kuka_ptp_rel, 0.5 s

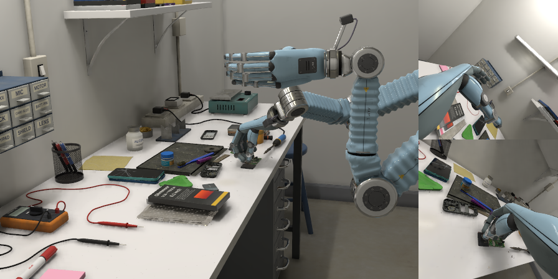R joints 66 26 -43 89 9 -101 77, 680 -78 33, -1 3 -100, 87 -50 -2, 0, tips 16 82 125, 25 98 127, 6 100 127, -11 94 123, -28 98 106. L joints 50 14 18 141 4 -93 94, 588 220 370, 74 -67 -2, -67 -74 4, 108, tips 16 -23 126, 25 -155 127, 7 -155 127, -11 -156 122, -28 -156 103. Torso joints 256. Camera 325 1392 519, 29 -92 -27, -95 -30 -3

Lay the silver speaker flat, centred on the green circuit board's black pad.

R: PTP_REL {A1 -1.03, A2 -0.14, A3 -0.27, A4 0.00, A5 -0.73, A6 1.04, A7 0.69}
R: GRIP(0.0)
R: SET_thumb({thumb_x -0.1, thumb_y 0.9, thumb_z -0.9})
